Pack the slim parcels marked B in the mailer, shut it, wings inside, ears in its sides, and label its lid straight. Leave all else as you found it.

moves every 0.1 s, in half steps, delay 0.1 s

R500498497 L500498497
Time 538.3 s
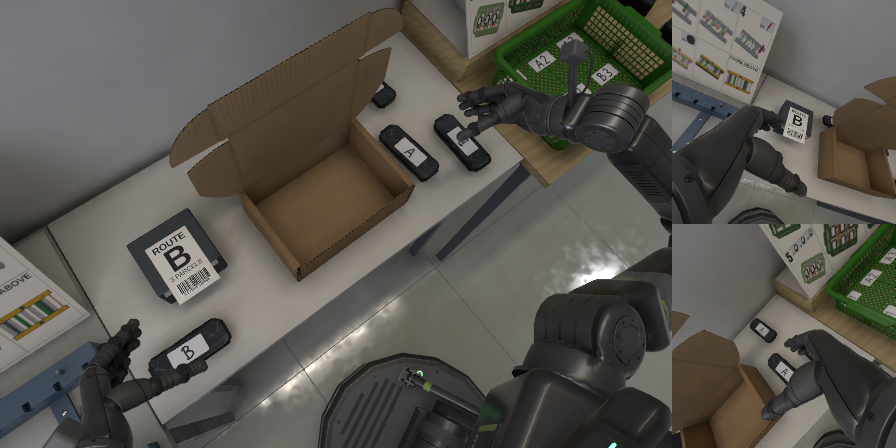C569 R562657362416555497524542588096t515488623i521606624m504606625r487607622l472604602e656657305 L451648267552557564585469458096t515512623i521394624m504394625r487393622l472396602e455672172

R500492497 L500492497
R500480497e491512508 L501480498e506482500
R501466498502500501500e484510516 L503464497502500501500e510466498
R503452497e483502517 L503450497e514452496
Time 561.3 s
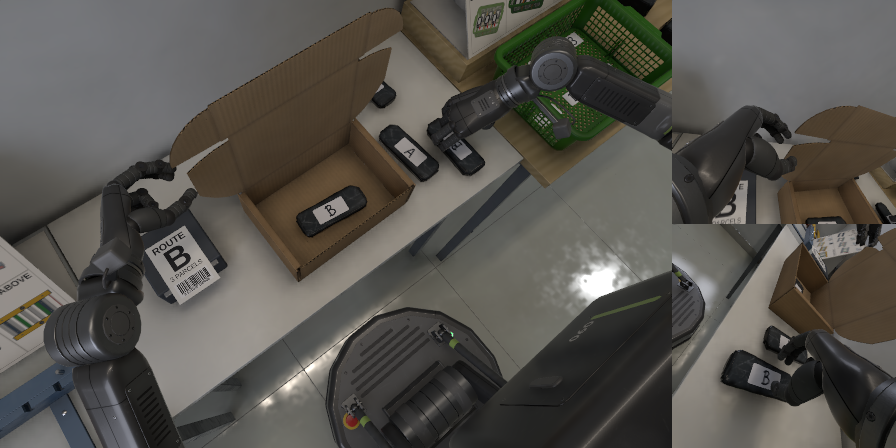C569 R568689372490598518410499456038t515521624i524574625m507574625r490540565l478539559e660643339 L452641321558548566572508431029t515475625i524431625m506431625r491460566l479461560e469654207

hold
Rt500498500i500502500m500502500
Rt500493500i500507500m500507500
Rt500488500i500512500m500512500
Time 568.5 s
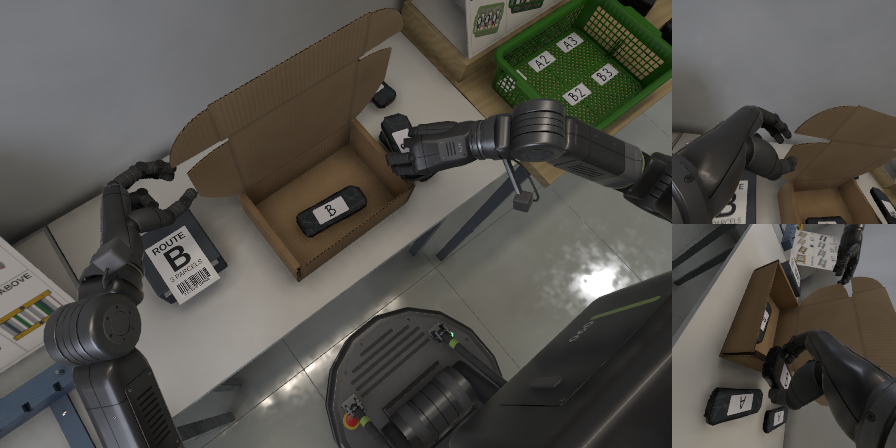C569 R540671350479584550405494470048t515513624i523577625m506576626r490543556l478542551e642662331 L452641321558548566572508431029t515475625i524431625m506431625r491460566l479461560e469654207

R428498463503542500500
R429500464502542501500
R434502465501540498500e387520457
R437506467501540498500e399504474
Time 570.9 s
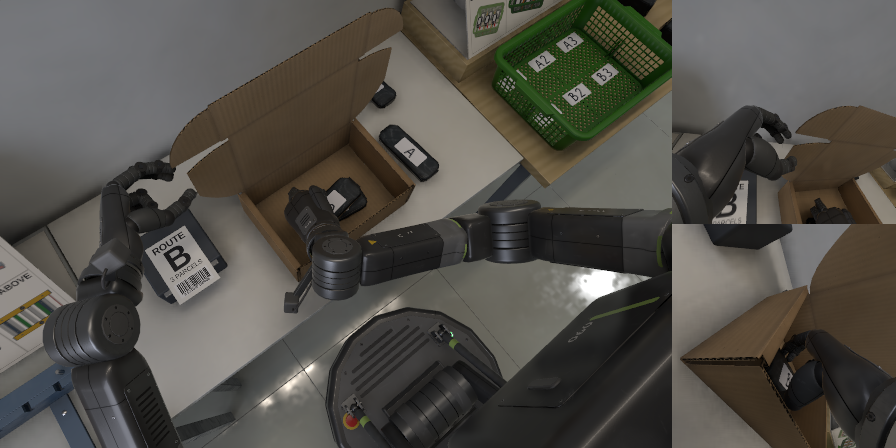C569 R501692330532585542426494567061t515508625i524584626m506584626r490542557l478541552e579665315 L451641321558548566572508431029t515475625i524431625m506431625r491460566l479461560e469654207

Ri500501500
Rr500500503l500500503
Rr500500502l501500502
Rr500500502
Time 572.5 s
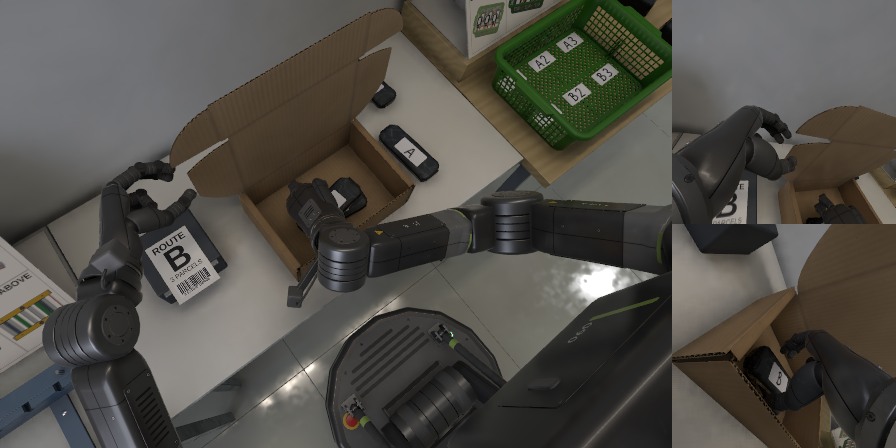C569 R502686331528588539427494568069t515505625i524588626m506589626r490540566l479539560e580664318 L451641321558548566572508431029t515475625i524431625m506431625r491460566l479461560e469654207

R527468521474502528500
R529474522473504529500t500502500i500498500m500497500
R530480523474504528500t500508500i500492500m500492500
R531480526474504528500t500511500i500489500m500488500
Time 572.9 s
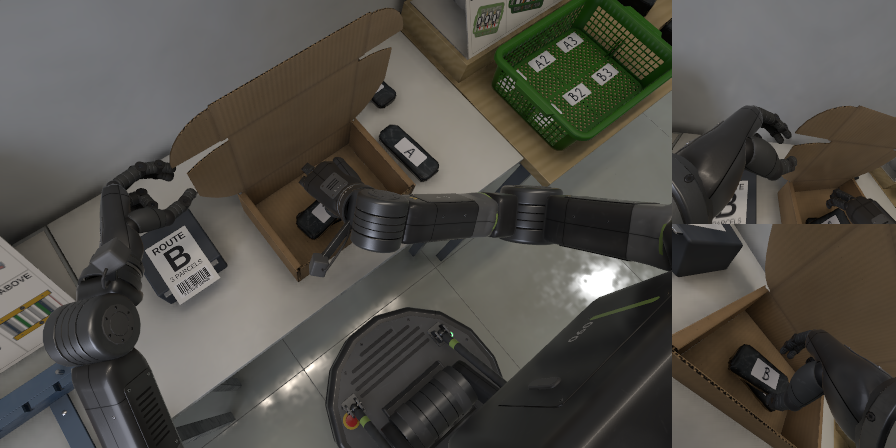C569 R506681335511597522429493570066t515506625i524587626m506587626r490540566l479539560e588666322 L451641321558548566572508431029t515475625i524431625m506431625r491460566l479461560e469654207

R533478530474502531500t500511500i500489500m500488500e563508526
R534478531474502531500t500510500i500488500m500488500e569500535
R536476535475504529500t500510500i500495500m500494500e571500529
R539476535474504531500t500503500i500495500m500495500e569504512
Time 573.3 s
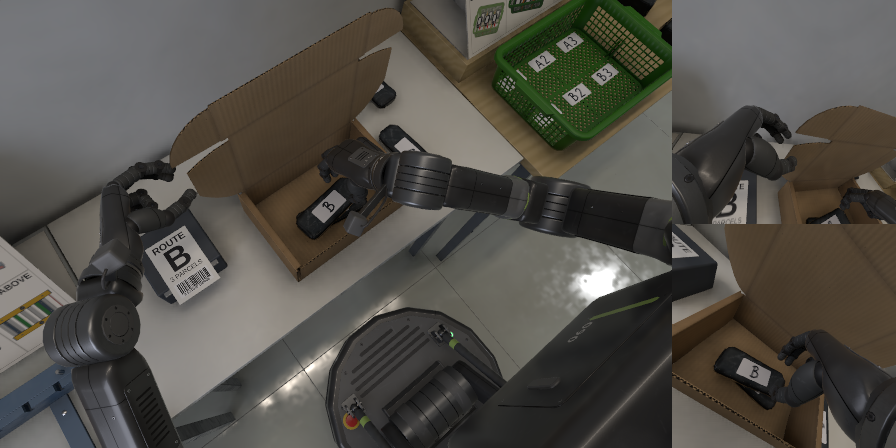C569 R512677340492600504432491573037t515519625i524572626m506571626r490540566l479539560e601668327 L451641321558548566572508431029t515475625i524431625m506431625r491460566l479461560e469655207

R542476537474504531500t500504500
R545476539474504531500t500503499i500496499m500497499
R547474543474504531500t501510498i500494499m500495498r500500498l500500498
R549472545476504532500t500501500i501500500m500501500r500500501l501500500
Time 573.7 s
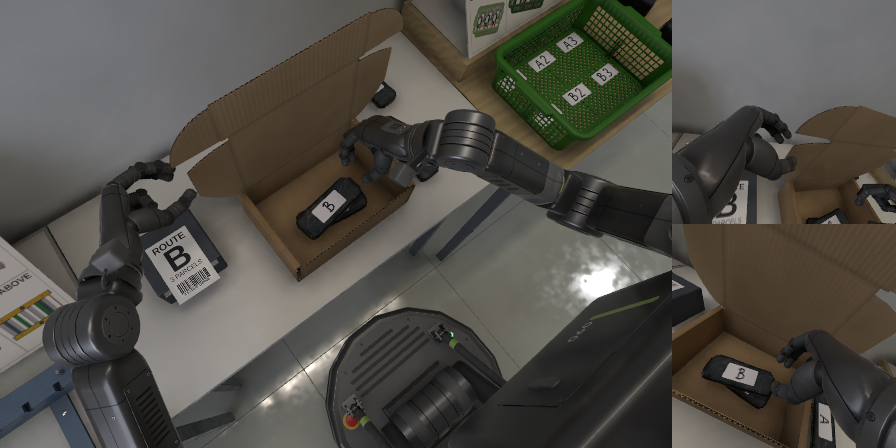C569 R519672347471595487436491576027t515525624i524568625m506567625r490540566l479539560e615669328 L451641321558548566572508431029t515475625i524431625m506431625r491460566l479461560e469655207

R552470547476504532500i500502501r500500501
R555470550477504530500l500500501
R559466555477506530500
R561462559477506530500
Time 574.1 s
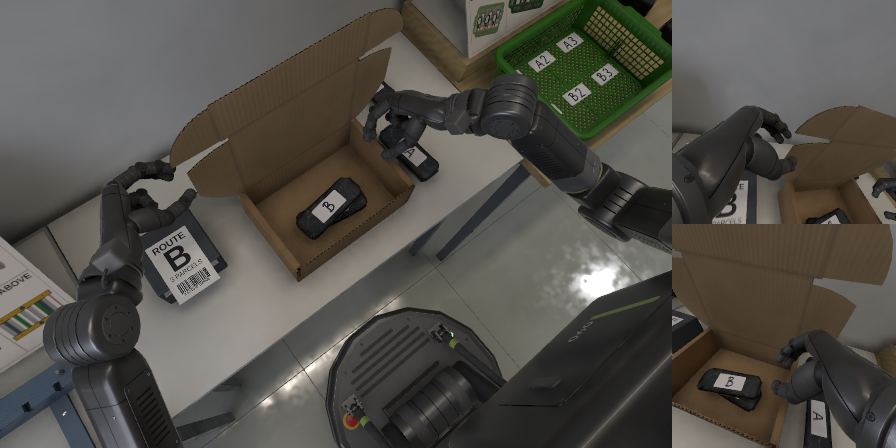C569 R528666356452583474440490579028t515526624i524568626m506569625r490540566l479539560e629669327 L451641321558548566572508431029t515475625i524431625m506431625r491460566l479461560e469655207

R566456565476508532500
R567450571479508531500
R558444579480508530500
R541440581482508527500
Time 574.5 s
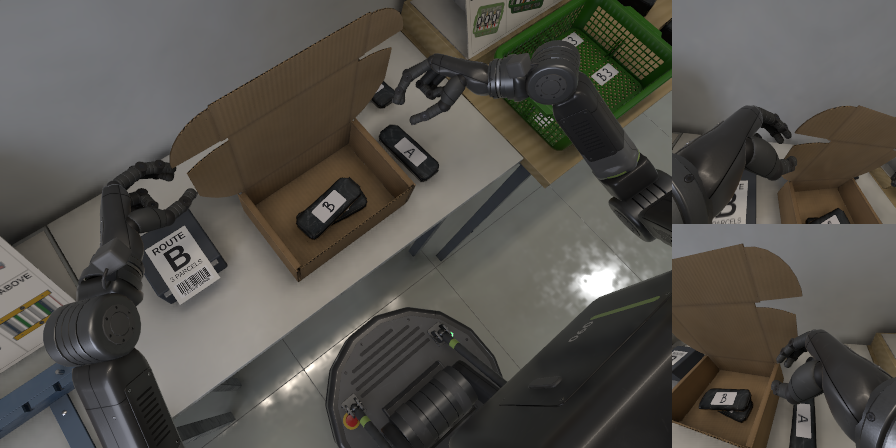C569 R540656369434566465446491584028t515525624i524569626m506569625r490540566l478539560e641666327 L451641321558548566572508431029t515475625i524431625m506431625r491460566l479461560e469655207

R505438576487506523500
R473440565491504518500
R458450546492504514500
R463464529492502511500
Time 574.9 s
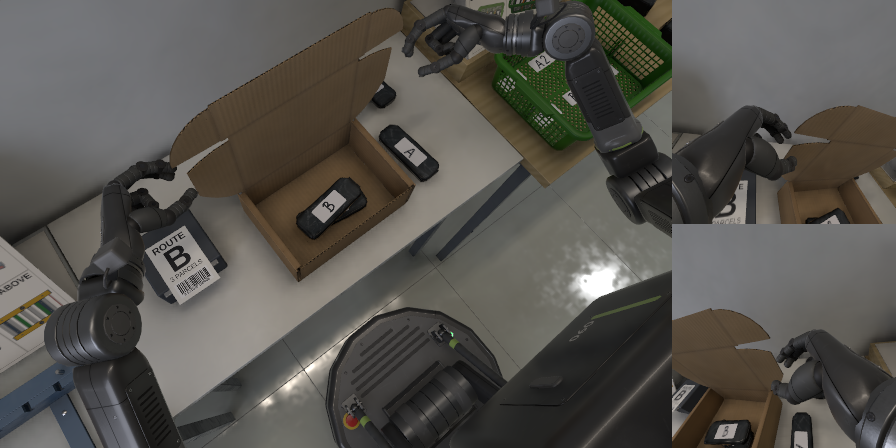C569 R540644383424552462451491586028t515525624i524569626m506569625r490540566l478539560e639663333 L452641321558548566572508431029t515475625i524431625m506431625r491460566l479461560e469655207

R479482511494502508500
hold
hold
hold
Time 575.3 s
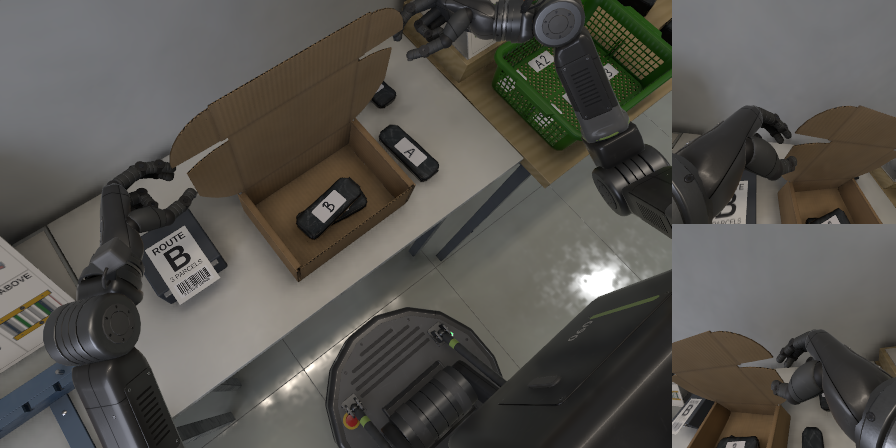C569 R536640386421548461452492587028t515525624i524569626m506569625r490540566l478539560e633662336 L451641321558548566572508431029t515475625i524431625m506431625r491460566l479461560e469655207

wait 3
L501496498
R500500497
hold
hold
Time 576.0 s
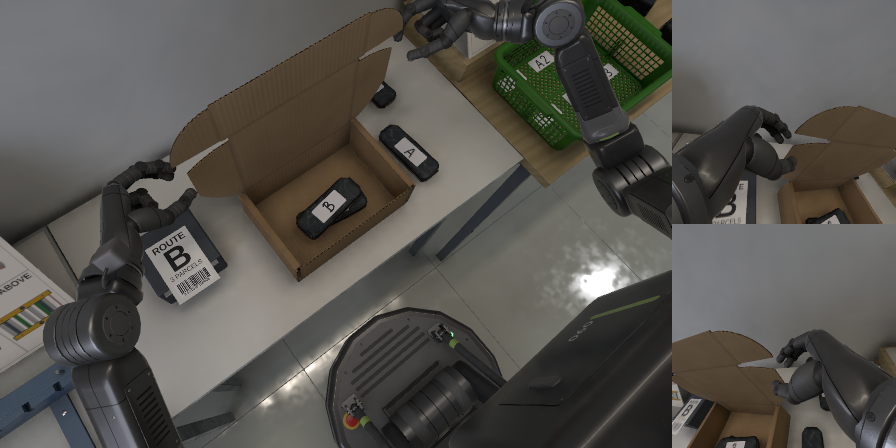C569 R536640386421548461452492587028t515525624i524569626m506569625r490540566l478539560e633662336 L451641321558548566572508431029t515475625i524431625m506431625r491460566l479461560e469654207

hold
R484508491t500502500i500498500m500498500 L516508512t500498500i500502500m500502500
R468516483t501507499i500495499m500497499r500500499 L528516526t500494499i499503500m500503499
R457524477t500503500i500496500m500498500r500499500 L535522534t500498500i500502500m500502500
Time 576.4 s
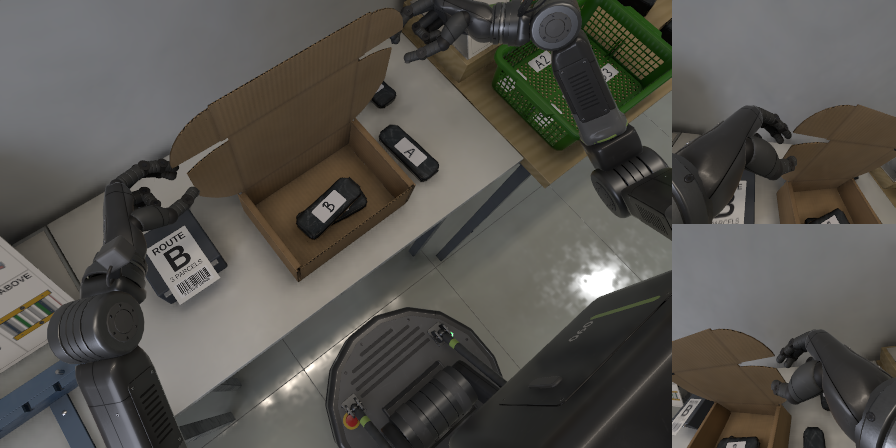C569 R534642384421548461452492587026t515526624i524567626m506568625r490540566l478539560e633662335 L453642323558548566572508431027t515474624i524433625m506432625r491460566l479461560e469655207

R456524479t500504500i500496500m500496500r500499500 L533522535t500496500i500505500m500504500
R460522480t500501500i500499500m500498500r500500501 L530522530t501487496i499506498m500506498r499500499l500500499
R468518483t501515495i499492497m500493497r500501498l500500498 L525518527t500499500i500501500m500501500r499500500l500501500
R483510489t500501500i500499500m500498500r500501500l501500500 L515508514t500495499i500503500m500502500l500500499
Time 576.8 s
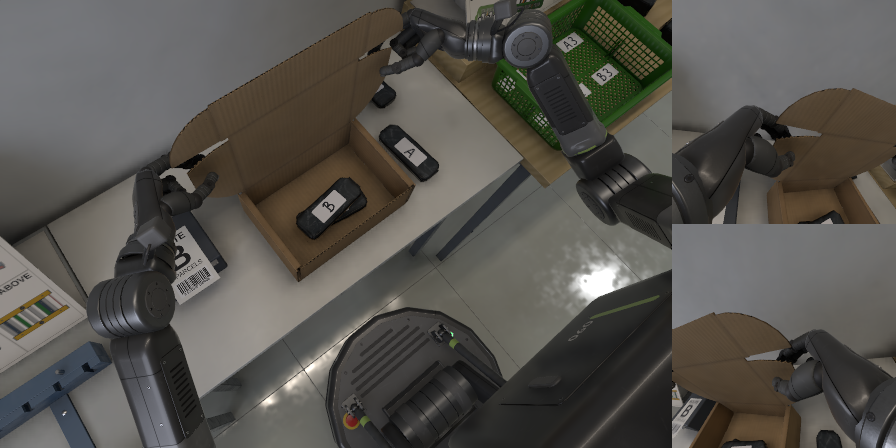C569 R525647380421548461452492587017t515531624i524563625m506564625r490540566l478539560e627665333 L459647329558548566572508431011t516464623i523439624m506438624r490460565l479461559e472658212

Rt500504499i500497500m500498500r500500499l501500500 L508502506t501486495i499508498m500507497r500500498l500499498
Rt501510496i499494498m500495498r500500497l500500498 Lt500501500i499500500m500501500r501500500l500499500
Rt500497501i500499500m500500501r500500501l500500501 Lt501495498i499503499m500504499r500500499l500500499
R501498498t499497503i501500501m500498502l500500501 Lt502483493i499509497m499509497r500500497l500500498
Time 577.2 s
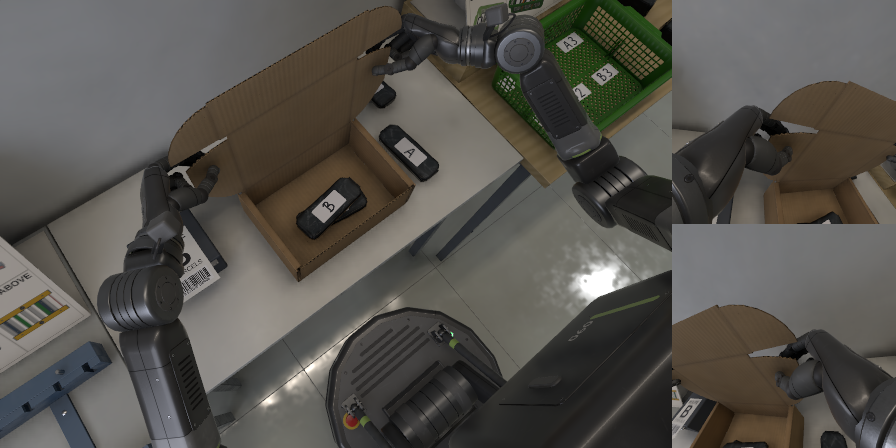C569 R524648380421548461452492587001t516541621i523557624m506558623r490540564l479539558e626666332 L460648331558548566572508431005t516461622i523441624m506441623r490460565l479460558e473659214

Rt499491503i501504501 Lt505467481i498518492m499517491
Rm500496500 Lt504471483m499514492r500500497l501499498
Rm500494500 Lt504471483i497517492m499515492r500500497l501499498
Lm500516492l501499498
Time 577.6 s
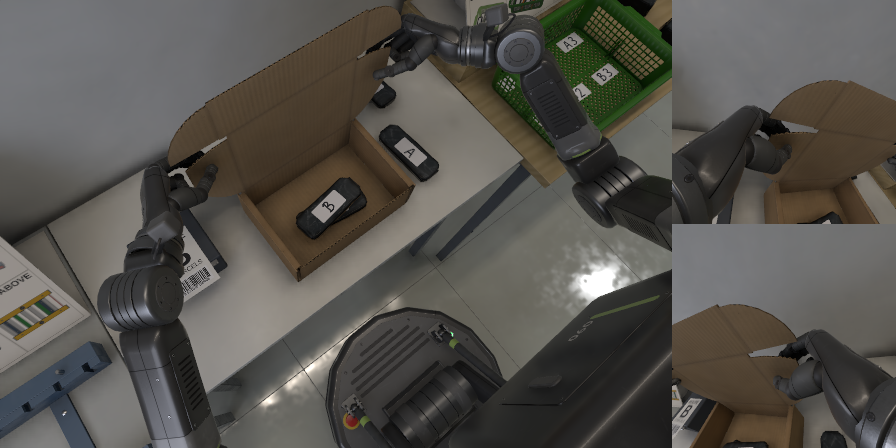C569 R524648380421548461452492587011t515533624i524561625m506557626r490540566l479539559e626666332 L460648331558548566572508431000t516456620i524444623m504444623r490460561l479460556e473659214

Rt501508498i499498499m500497498r500500499 Lr500499497l500500498
Rt503524492i498490497m499491494r500500497l500500498 Lt504470482l500500498
Rt505537482i497483493m499485490
Rt505534480i497483493m499483489r500500497l501500497 Li495517492r500499498l500499498
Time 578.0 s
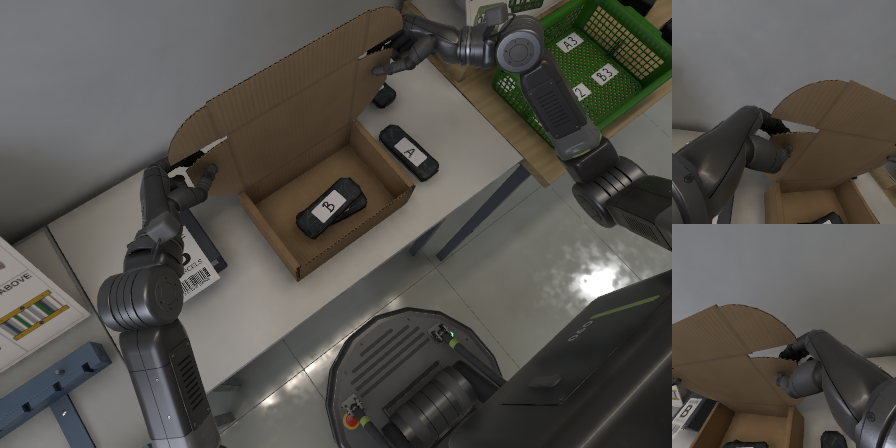C569 R524648380421548461452492587000t516541622i522555623m505554624r490540564l479539558e626666332 L460648331558548566572508431000t518456621i525444624m507444623r490459558l479459553e473659214

Rt505533480i498485493m499480487r500500497 L501496498500498500500
R505496496500508500500t505532481r500500497l501501498 L504496495500492500500
R506496492501516498500r500500497l500500498 L506498492500484500500i500518492r499499499
R508496489501522498500t504532481r500500497l500500498 L508498489500478500500
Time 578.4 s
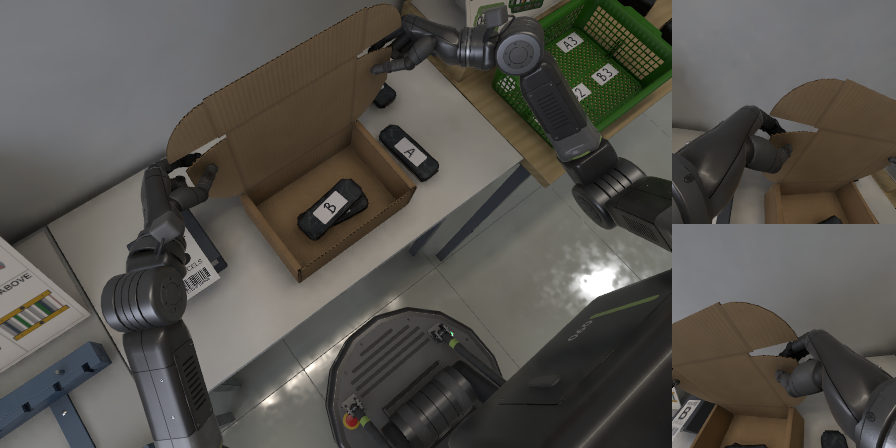C569 R524648379420548464455492589000t516542622i524554623m506553624r490540561l479540555e626666332 L461648331555548568574508433000t517456621i520444624m507444623r490458556l478458551e474660213

R507496488501524498500 L510498490500476500500
R507498488501524498500r500501497l500501498 L512496491499476502500
R504498488501522498500 L510496493499476502500
R504498488500522500500 L512498494497478500500
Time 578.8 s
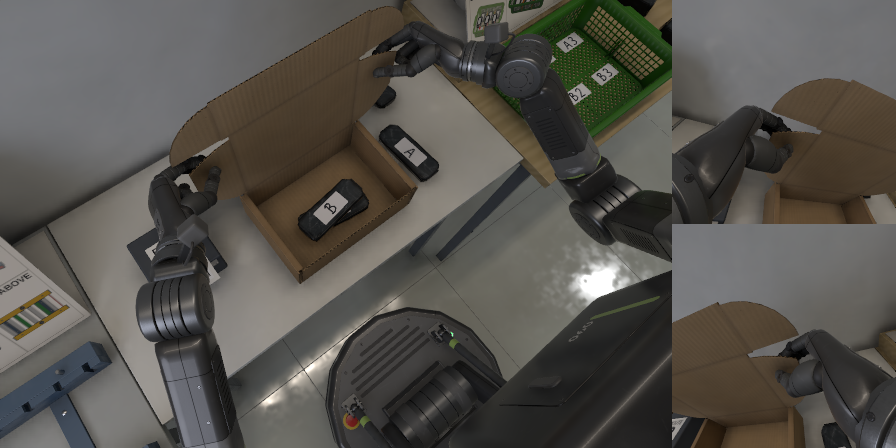C569 R525648378416549477469491595000t516542622i524554623m506554624r491541558l479540553e626670326 L462648329543549576584509446000t519456621i526445624m508444624r490457556l478458551e479664212

R504498488500524500500m498479487r499501499l500501499 L512498494498478499500
R502498487501524498500 L512498494499478502500
R501498486500524497500 L512498494499476502500
R501500486500524497500i496485493m498478486r500502499l500501499 L514498495499476502500
